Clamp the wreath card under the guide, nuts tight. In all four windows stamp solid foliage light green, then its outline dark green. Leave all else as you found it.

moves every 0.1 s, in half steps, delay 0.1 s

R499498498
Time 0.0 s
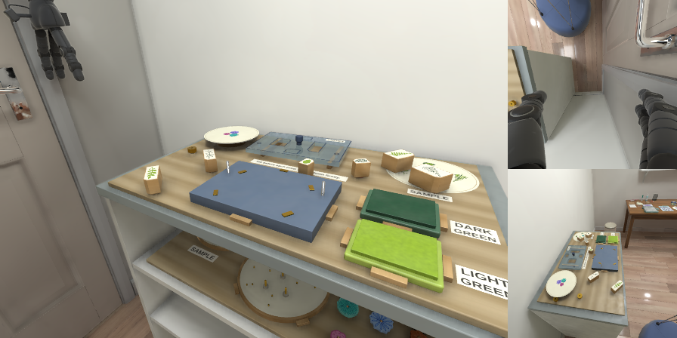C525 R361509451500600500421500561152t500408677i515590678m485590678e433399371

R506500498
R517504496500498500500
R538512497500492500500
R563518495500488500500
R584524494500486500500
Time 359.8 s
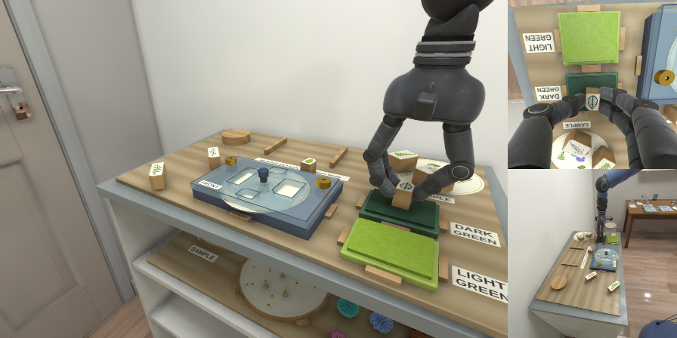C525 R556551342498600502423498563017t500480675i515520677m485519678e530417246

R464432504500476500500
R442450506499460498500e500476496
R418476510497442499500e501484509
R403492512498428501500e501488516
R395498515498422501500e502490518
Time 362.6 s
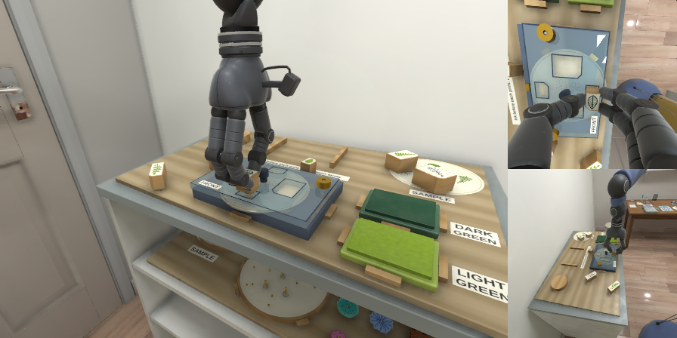C525 R493546349499600499445498416017t500480675i515520677m485519678e530410262

R498508501
R497508499
R497506499
R497502499
hold
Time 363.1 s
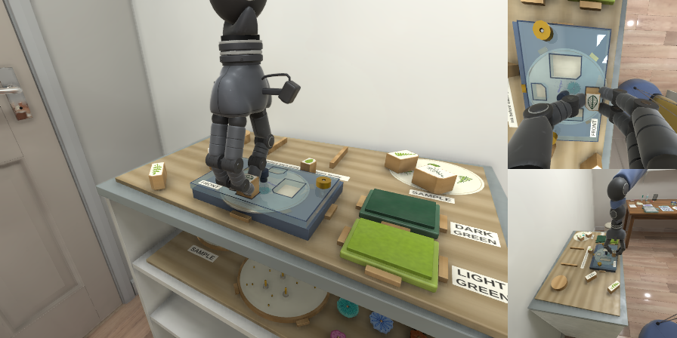C525 R493548349499600498445498416017t500480675i515520677m485519678e530412263

R497498499
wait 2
R497504499
R497512499
R497516499
R497514499
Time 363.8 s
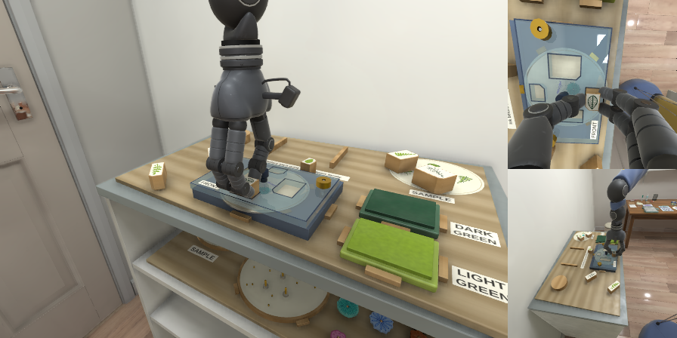C525 R493550349499600498445498416017t500480675i515520677m485519677e530412263

hold
hold
hold
R499502498
R499488498
R497458499e498480489
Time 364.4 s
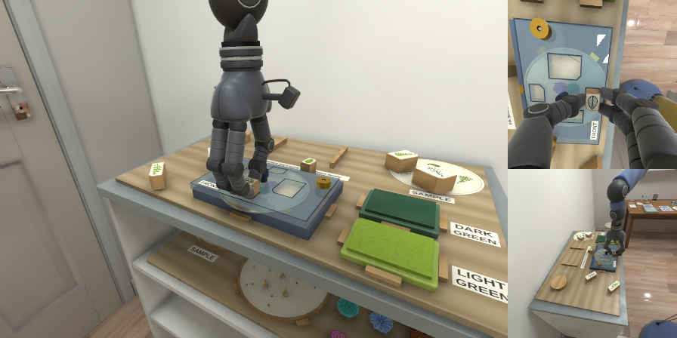C525 R493550349499600498445498416017t500480675i515520677m485519677e530413263

R501430502500498500500e498464485
R515428509500494500500e497462488
R536446520500488500500
R563478531500482500500
R584498542499476498500
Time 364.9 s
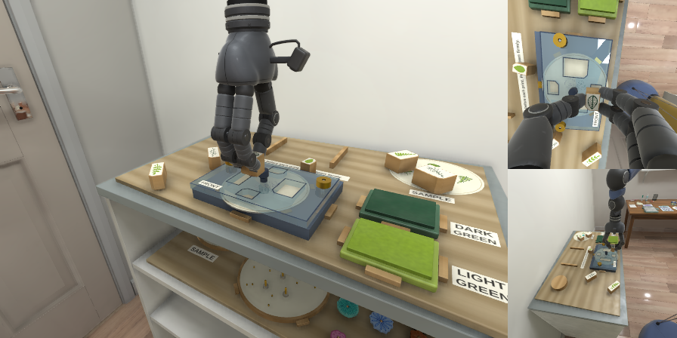C525 R497537351499600498449498414017t500480675i515520677m485519678e529405261

R593512545499474498500
R594512547500472500500e498502534
R594510547500472500500e497498540
R594508547502472499500e496500545
R594510547501472497500e495506548
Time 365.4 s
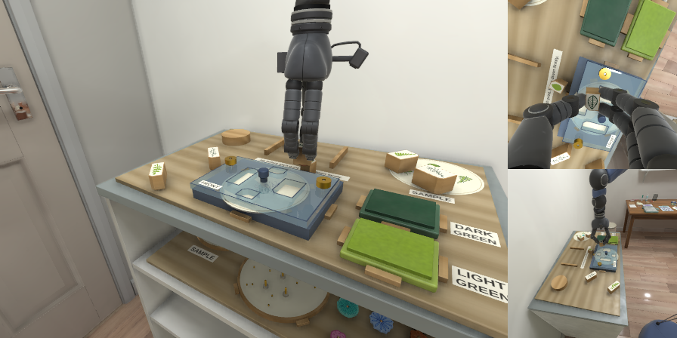C525 R521540362498600497470497405017t500480675i515520677m485519678e529405269

R596510546501472497500e494510554
R593512545501472497500e492508558
R587512544502474499500e492516558
R570520536503478498500e495536544
R551530524501484497500e497548535
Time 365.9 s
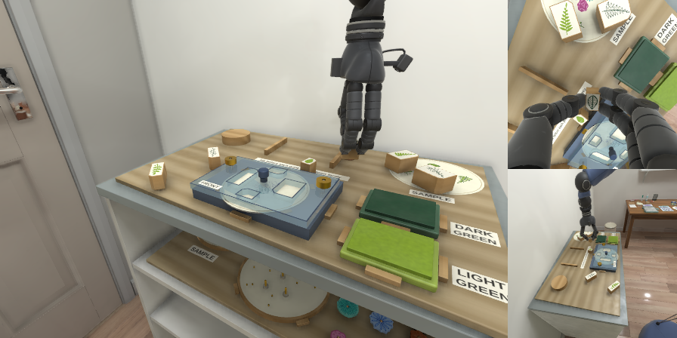C525 R546543374498600497495497400017t500480675i515520677m485519678e527406282

R526542512
R508548505501498497500
R498542501
R496524500
R496508500
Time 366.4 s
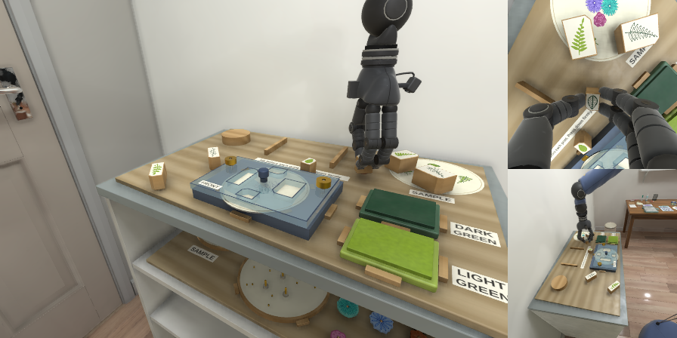C525 R554555378499600497502497400017t500480675i515520677m485519678e527416289

hold
hold
hold
Rt500515494i500488496m500487496
R497496499t500499500i500499500m500499500
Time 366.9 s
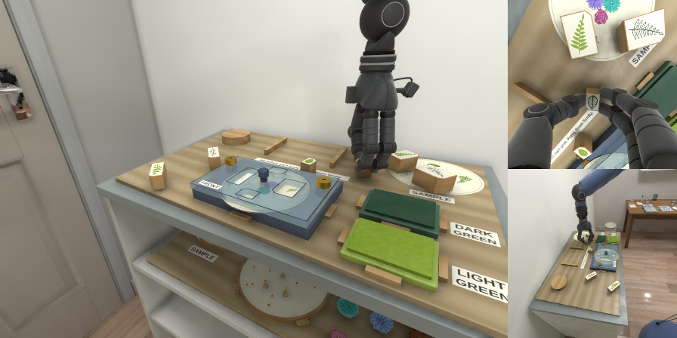C525 R554556378500600497502497400018t500480675i515520677m485520678e527416289

Rt500498500i500501500m500501500
R497496499t500498500i500503500m500503500
R497494499t500498500i500504500m500504500
R497492499t500492500i500509500m500509500
R497482499t500483500i500516500m500516500
R497470499t500477501i500522500m500523500
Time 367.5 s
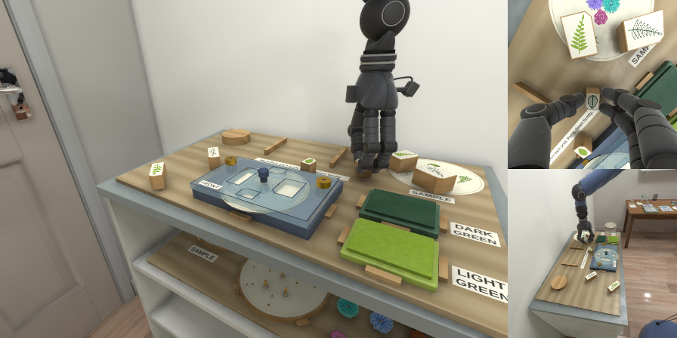C525 R554555378500600497502497400032t500472676i515527678m485527678e527415288

R490448499t500473501i500526500m500526500
R482428497t500477500i500524500m500524500
R468412494502500499500
R457406492503500501500e503456467
R451408491e501456468
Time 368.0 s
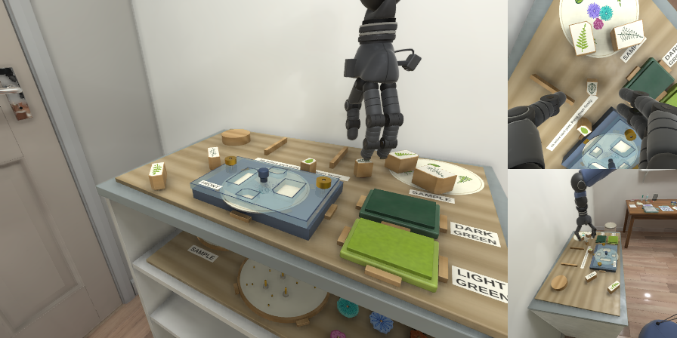C525 R551541377500600498502498400094t500441677i515558678m485558679e527408283

R452414492501500502500e500462474
R461428494e499468479
R469442496501500502500
R478460495
R485474498
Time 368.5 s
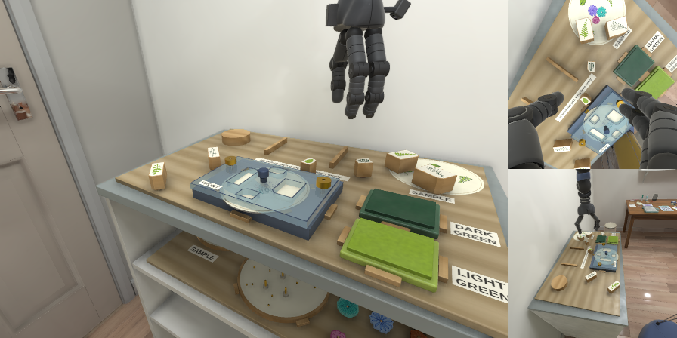C525 R540521376500600500502500400099t500439676i515560678m485560678e527398274

R490486499
hold
hold
hold
hold
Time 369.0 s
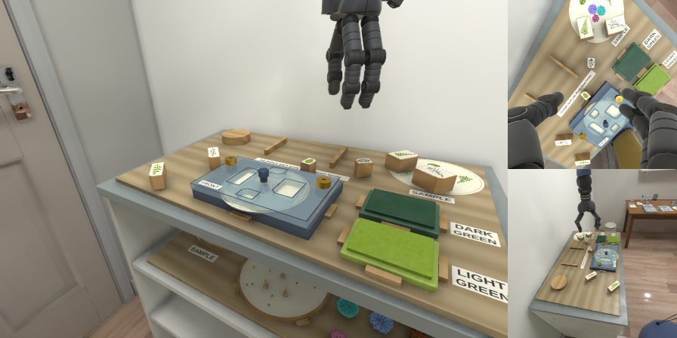C525 R539518375500600500502500400099t500439676i515560678m485560678e527396273

hold
hold
hold
hold
hold
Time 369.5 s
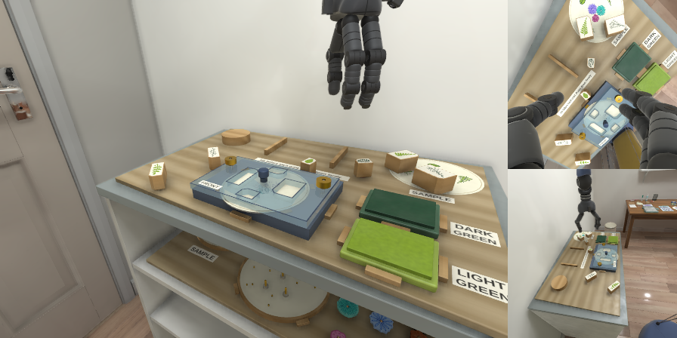C525 R539518375500600500502500400099t500439676i515560678m485560678e527396273

done
